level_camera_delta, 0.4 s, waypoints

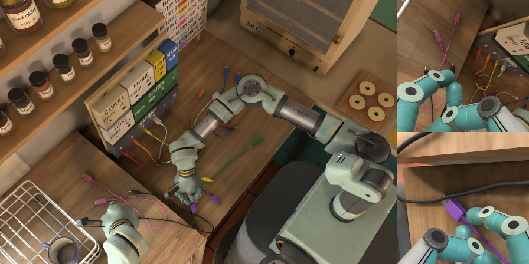R 10 1305 385, 12 91 -40, -27 42 87, 20, tips 0 28 100, 12 6 147, -12 7 147. L -198 1035 289, -27 77 58, -33 -64 69, 23, tips 0 -28 100, 19 -8 151, 7 -7 143. Base. Camera 1333, 2 89 45, 100 -2 0

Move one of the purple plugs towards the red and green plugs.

R501505496500500500501t500500501i500500500m500499500 L500500500500500500499t500500501i497500499m503501498 B500500500
